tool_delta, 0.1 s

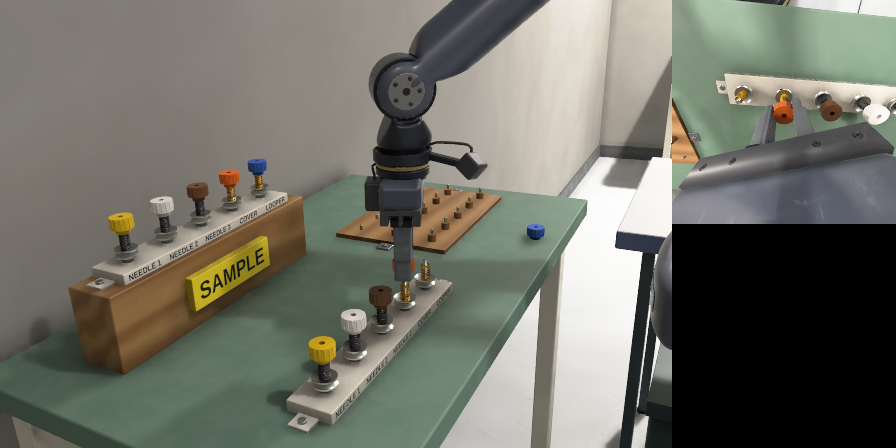R 68 335 746, 0 100 0, -16 0 -99, 25. Base. Camera 410, -2 35 94, 100 5 0

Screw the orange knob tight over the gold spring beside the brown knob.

R501501505500500500493 B500500500
